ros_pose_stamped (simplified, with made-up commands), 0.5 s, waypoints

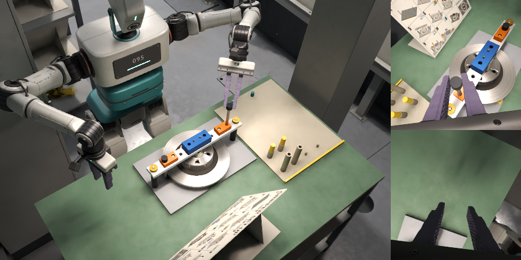R 484 -331 214, 0 0 -100, -96 -28 0, 45. L 477 197 266, 45 -46 -77, -71 -71 0, 23. Base. Camera 1218 -507 1414, -49 37 -79, 56 83 3
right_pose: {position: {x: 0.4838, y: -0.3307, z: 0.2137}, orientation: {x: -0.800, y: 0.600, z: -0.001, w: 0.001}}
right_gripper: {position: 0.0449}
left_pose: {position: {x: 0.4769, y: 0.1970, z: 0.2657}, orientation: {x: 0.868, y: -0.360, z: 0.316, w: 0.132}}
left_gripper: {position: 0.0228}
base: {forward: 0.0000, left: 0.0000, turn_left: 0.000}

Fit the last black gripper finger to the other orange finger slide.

right_pose: {position: {x: 0.4836, y: -0.3307, z: 0.2135}, orientation: {x: -0.800, y: 0.600, z: -0.001, w: 0.001}}
left_pose: {position: {x: 0.4771, y: 0.1971, z: 0.2220}, orientation: {x: 0.868, y: -0.360, z: 0.316, w: 0.132}}
left_gripper: {position: 0.0000}
base: {forward: 0.0001, left: 0.0000, turn_left: 0.000}
